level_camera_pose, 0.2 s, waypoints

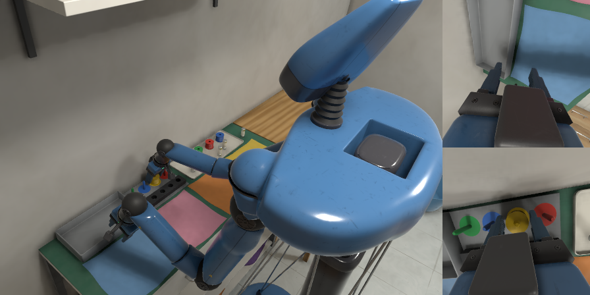R -231 1073 1179, -29 93 23, 61 -1 79, 55. L -285 979 791, -35 89 28, 70 45 -55, 60. Base. Camera 1113, 4 60 80, 100 -7 0
R442768545471593523561499579055 L429745448465589528570545445060 B500500500

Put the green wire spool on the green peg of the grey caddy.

R443762544471593523561499579055
